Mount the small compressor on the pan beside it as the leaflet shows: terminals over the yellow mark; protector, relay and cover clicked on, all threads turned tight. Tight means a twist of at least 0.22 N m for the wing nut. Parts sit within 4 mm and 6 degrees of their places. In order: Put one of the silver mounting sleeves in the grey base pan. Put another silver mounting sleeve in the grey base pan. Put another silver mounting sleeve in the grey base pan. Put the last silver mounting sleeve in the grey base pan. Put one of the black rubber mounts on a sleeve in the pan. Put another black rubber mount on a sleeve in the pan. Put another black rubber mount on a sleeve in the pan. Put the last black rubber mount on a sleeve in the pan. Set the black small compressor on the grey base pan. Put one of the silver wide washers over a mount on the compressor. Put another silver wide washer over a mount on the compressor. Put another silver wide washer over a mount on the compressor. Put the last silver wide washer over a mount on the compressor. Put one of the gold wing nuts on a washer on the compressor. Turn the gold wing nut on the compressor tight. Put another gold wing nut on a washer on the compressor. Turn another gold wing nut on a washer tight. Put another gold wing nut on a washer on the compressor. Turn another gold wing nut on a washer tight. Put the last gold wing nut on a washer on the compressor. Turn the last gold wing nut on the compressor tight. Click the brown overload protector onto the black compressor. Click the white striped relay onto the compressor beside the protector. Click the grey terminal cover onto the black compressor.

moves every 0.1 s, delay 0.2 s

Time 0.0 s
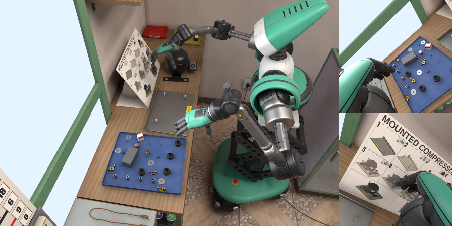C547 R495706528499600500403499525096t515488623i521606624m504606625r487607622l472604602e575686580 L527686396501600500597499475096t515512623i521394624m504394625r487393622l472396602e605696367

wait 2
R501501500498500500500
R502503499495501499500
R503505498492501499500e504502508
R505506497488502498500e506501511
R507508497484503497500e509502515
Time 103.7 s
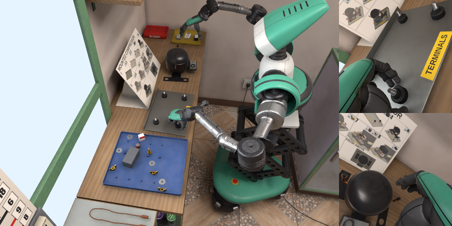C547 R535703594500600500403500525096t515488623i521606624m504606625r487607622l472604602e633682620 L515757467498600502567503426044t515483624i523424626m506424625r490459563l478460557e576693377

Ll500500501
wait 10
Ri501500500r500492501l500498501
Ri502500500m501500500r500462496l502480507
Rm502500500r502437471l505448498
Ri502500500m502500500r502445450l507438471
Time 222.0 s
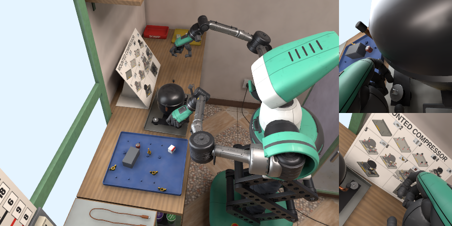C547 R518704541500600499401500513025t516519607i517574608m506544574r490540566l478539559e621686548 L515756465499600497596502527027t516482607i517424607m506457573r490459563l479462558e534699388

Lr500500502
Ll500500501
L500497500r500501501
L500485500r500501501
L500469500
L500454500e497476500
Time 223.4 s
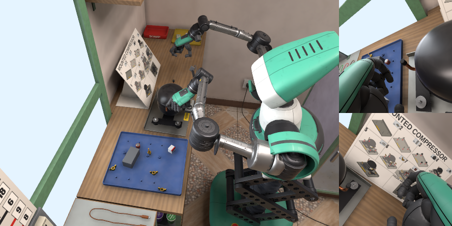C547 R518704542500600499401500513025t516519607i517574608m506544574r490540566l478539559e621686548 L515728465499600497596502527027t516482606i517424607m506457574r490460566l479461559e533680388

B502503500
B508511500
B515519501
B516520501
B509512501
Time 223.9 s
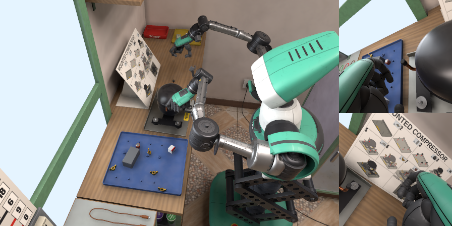C547 R517704541500600499401500513025t516519607i517574608m506544574r490540566l478539559e619686547 L515728465499600496596502527027t516482606i517424607m506457574r490460566l479461559e532680387

hold
hold
hold
hold
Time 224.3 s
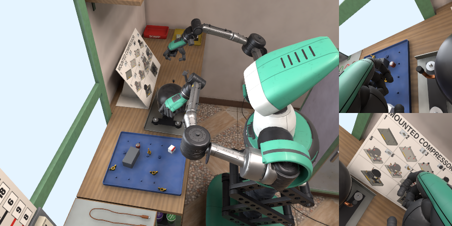C547 R510704534501600500401501513025t516519607i517574608m506544574r490540566l478539559e614686542 L508729458500600497596501527027t516482606i517424607m506457574r490460566l479461559e527680381

hold
hold
hold
hold
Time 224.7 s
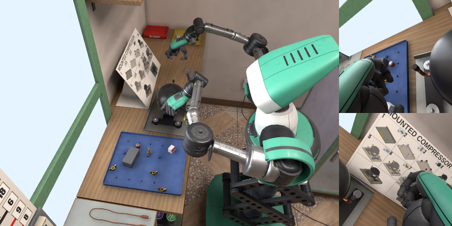C547 R511704535500600500401500513025t516519607i517574608m506544574r490540566l478539559e615686542 L509729459499600497596502527027t516482606i517424607m506457574r490460566l479461559e527680382

Ri500501501
Rt501496507i499506509
Rt502487515i498518516
Rt501476516i499523515
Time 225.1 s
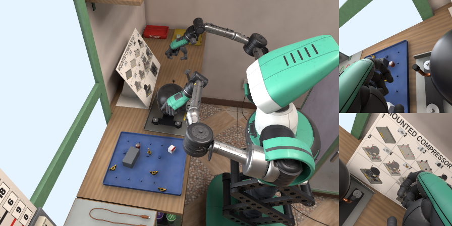C547 R512704535500600499401500513025t516519607i517574608m506544574r490540566l478539559e615686542 L509728459499600497596502527027t516482606i517424607m506457574r490460566l479461559e527680382

Rt498474509i500523506
Rt500481502
Rt498491499
hold
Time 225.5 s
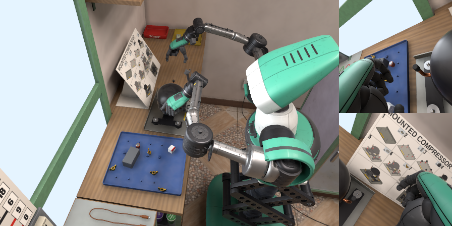C547 R512704535500600499401500513060t517497624i515600625m506544574r490540566l478539559e614686542 L509728459499600497596502527027t516482606i517424607m506457574r490460566l479461559e527680382

hold
hold
R497500484500495500500t499504501i500496501 L498496486500503500500e497487484
R494500467500490500500t500510501i500491501 L495491470500506500500e493483464
R491499451500485500500t500511501i500487501 L492487455501508500500e492484448
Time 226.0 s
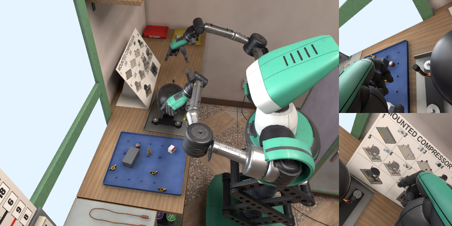C547 R512704535500600499401500513072t516488623i515605624m506544574r490540566l478539559e614686542 L509728459499600497596502527027t516482606i517424607m506457574r490460566l479461559e527680382

R490499445500483500500t500513500i500486500 L491486449500510499500e494492441
R489499442500481500500t500512500i500487500 L491484447500511499500e499492438
R489500443500481500500t500512500i500489500 L491485447500511499500
R489499443499482500500t500507500i500494500 L491485448500510500500
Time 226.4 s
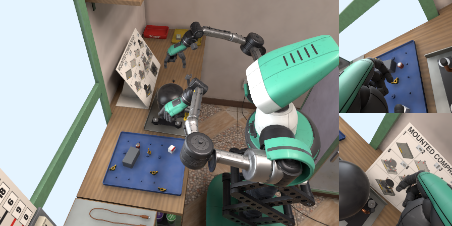C547 R509704522500600500400500498056t516498624i515594625m506544574r490540566l478539559e609684542 L507725447498600498598502519027t516482606i517424607m506457574r490460566l479461559e525674364

R489499443499482500500t500505500i500497500 L491485448500510500500
R490500442499482500500t500502500i500497500 L491485447500511500500e520502439
R490500443500482501500t500506500i500493500m500500497r500500498l501500498 L491485447500511499500
R490500443500482501500t500499500i500499500m500499500r499500500l501500500e465493489 L491486447500510499500
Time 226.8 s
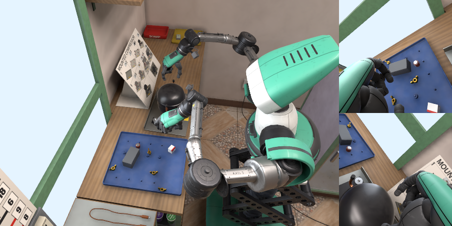C547 R504704496501600500405501470037t515511624i515581625m506544574r490540566l478539559e598683541 L503718423498600498600502502027t516482606i517424607m506457574r490460566l479461559e528674338

R489499443499482500500t500501500i500502500m500500501r500500501e463492486 L491486447500510500500
R489499443499482500500r500500501e462491483 L490488446500511500500
R489500443499482500500l500500501 L490489446500511500500
R489503443500481501500 L490491445500510500500
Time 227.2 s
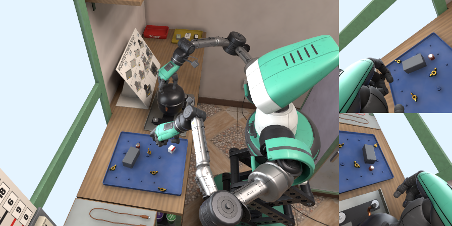C547 R501704476500600501414500450032t515513624i515577625m506543573r490540565l479539559e584680536 L500713405499600499599501489027t516482606i517424607m506457574r490460566l479461559e540676315

R489507444499481501500 L490493445500510500500
R490512446499481500500 L490494445500511499500
R491519448499481500500e466504471 L490494446500511500500
R491527451500481501500 L491496445500511500500
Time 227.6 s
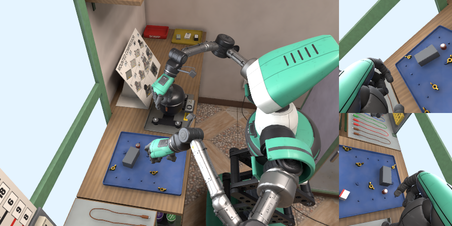C547 R496705450500600500432500427034t515513624i515580625m506544575r490540566l479539560e567679527 L495709380499600499596501472027t516482606i517424607m506457574r490460566l479461559e557680298

R492533455499481501500 L491496445500510500500
R493538458499481500500 L491496445500510500500
R493541461499482500500 L490496446500510500500
R493543462500482501500 L490496445499511500500
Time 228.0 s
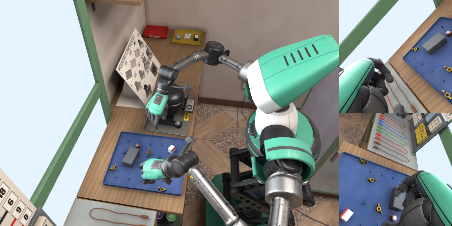C547 R493713432500600501451501413034t515513624i515580625m506544575r490540566l479539560e555682515 L492708361499600500591501459027t516482606i517424607m506457574r490460566l479461559e572684290

R493543462500482501500e480521465 L491496446499511500500
R493542461499482501500e482520462 L492496452500510500500
R493541462499483501500 L494497460500508500500
R494537466499484501500 L496497476
